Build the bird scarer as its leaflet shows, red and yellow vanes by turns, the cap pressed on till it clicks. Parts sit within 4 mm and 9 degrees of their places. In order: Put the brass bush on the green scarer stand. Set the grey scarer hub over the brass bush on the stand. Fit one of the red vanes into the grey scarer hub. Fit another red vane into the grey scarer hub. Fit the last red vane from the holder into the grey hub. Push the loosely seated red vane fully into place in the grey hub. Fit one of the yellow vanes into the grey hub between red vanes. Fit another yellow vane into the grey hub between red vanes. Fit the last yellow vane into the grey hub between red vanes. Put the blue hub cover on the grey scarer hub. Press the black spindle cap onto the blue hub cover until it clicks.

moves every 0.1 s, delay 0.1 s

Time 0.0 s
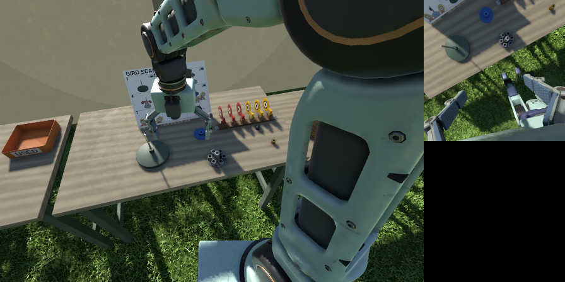C550 R481607345500600500600500500138e525500279

hold
B504499500
B516495500
B531491500
B543488500
B551485500
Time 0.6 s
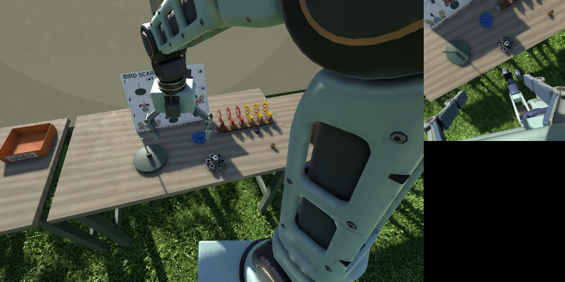C550 R481607345500600500600500500138e525499277

B554484500
B552485500
B544488500
B532491500
B519494500
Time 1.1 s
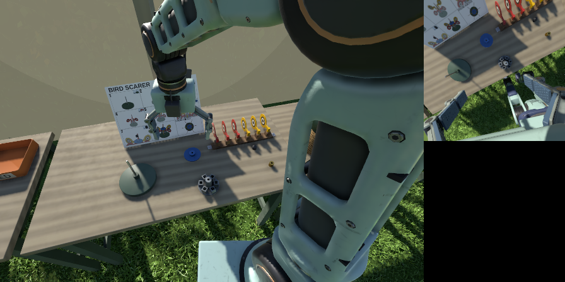C550 R481607345500600500600500500138e525500276

hold
hold
hold
hold
hold
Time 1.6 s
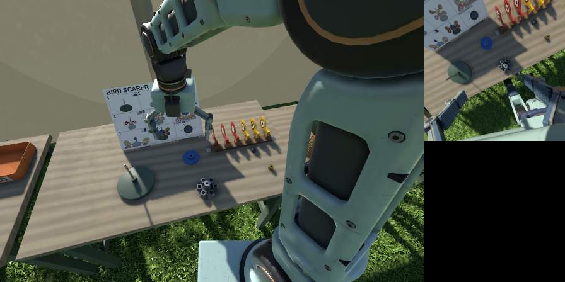C550 R481607345500600500600500500138e525500279

hold
hold
R508506502500500500460
R518514504500500500460
R529522507500500500460
R537527509500501500460
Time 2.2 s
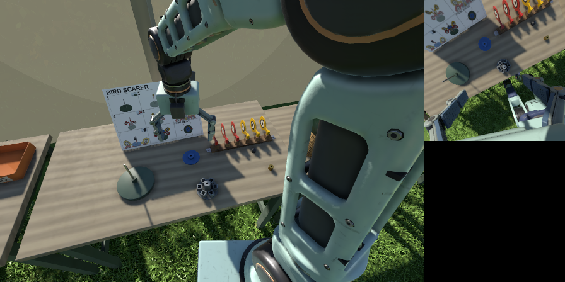C550 R485610346500600500600500500130e526500279

R541530510500501500460
R543532510500501500460
R543532509500500500460
R543531509501500500471
R542531510
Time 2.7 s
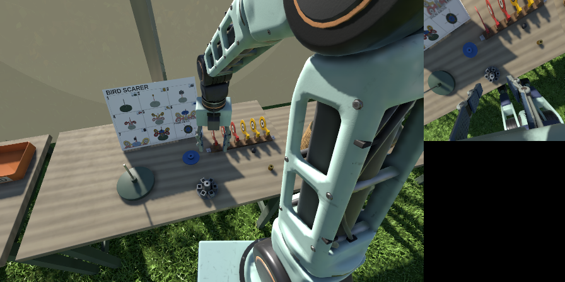C550 R507627351500600499600500499060e528501286

R542531510
R542532510500501499500
R543532510
R543532510
R543531510501501500500
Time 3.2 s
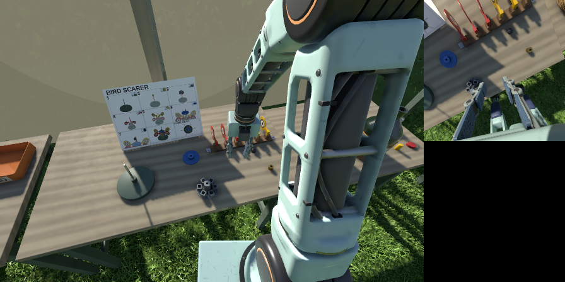C550 R531644356500600499600500498046e532507300

R542531510
R543531510
R542531510
R541531510
R538529509
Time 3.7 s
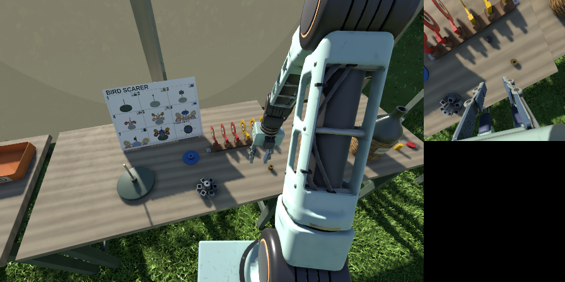C550 R555662362500600500600500498046e544517316

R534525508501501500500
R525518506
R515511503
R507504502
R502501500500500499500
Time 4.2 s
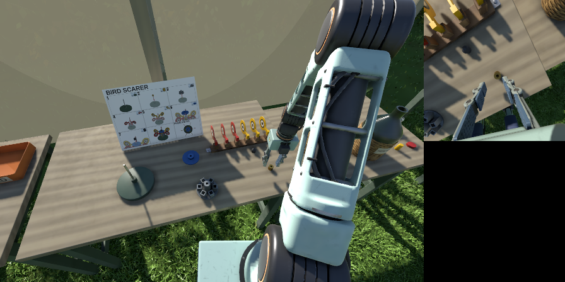C550 R570674365499600500600501497046e556527325

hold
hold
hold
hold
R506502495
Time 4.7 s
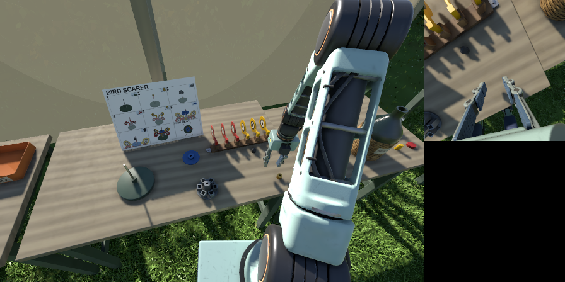C550 R571674365500600500600500497046e556527325

R513505488
R519508483
R520511483
R514517488
R506521494
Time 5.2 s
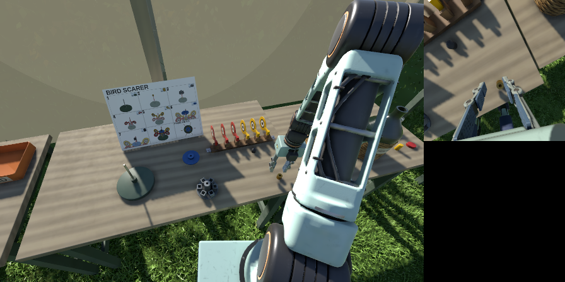C550 R578677359500600500600500497046e562528324

R502519498
R501514499
R500507500
hold
hold
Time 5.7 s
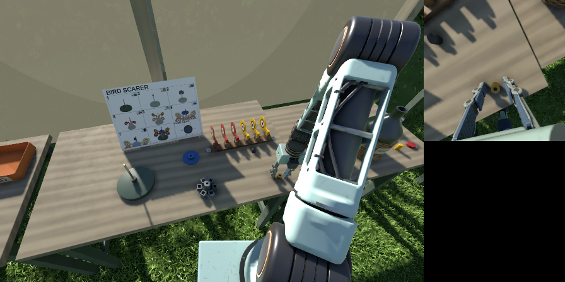C550 R580686357500600500600500497046e565534327

R500501501500500500460
R500501501501500500460
R499501501501500501460
R499501500500500501463
hold
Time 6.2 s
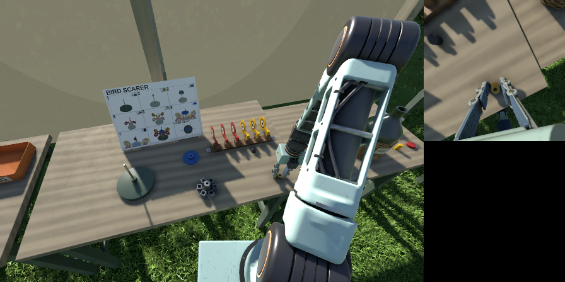C550 R580686357500600500600500497024e566534327

hold
R500499500
R500492500
R500485501
R500483500
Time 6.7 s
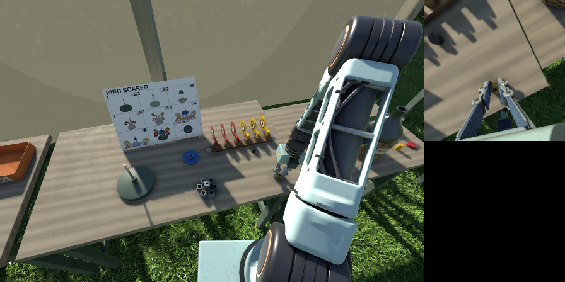C550 R580685357500600500600500497020e565533326

R500485500
R500491500
hold
hold
R500500500
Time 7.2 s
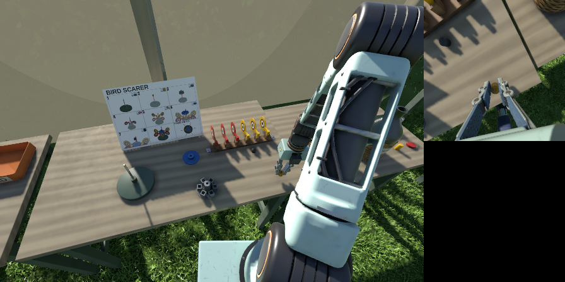C550 R580678357500600500600500497020e564529323

R498499500
R490497500500499500500
R480495499500498500500
R467493499500496499500
R457490499500495500500
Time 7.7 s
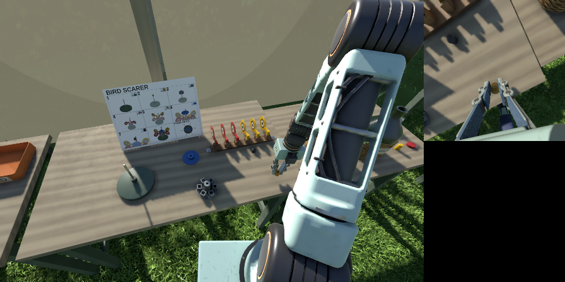C550 R574677357500600500600500499020e561527323

R451489499500495500500
R450488498499495500500
R449488498499494500500
R449488498500494501500
R449489499500494501500
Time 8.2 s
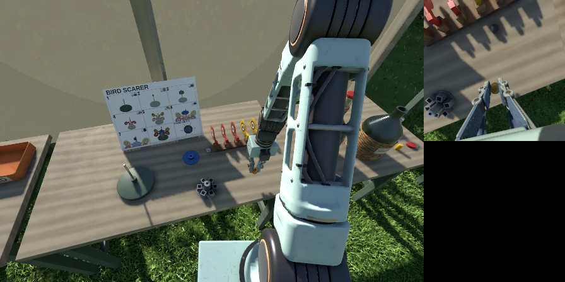C550 R547671357501600500600499510020e542521321

R450489498500494501500
R449488499500494500500
R449488498500495500500
R449488499500495501500
R450489499499494501500
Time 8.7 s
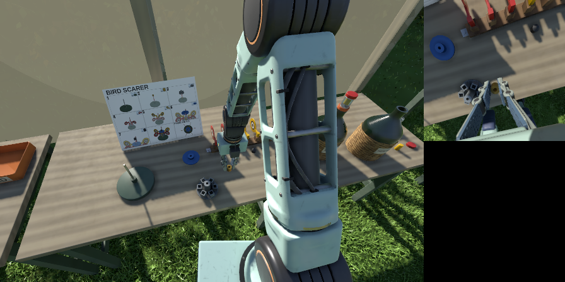C550 R519664356501600501598499520020e525517315

R449488499499494501500
R449488499500494500500
R450489498500494500500
R450489498500495501500
R450488499500495501500
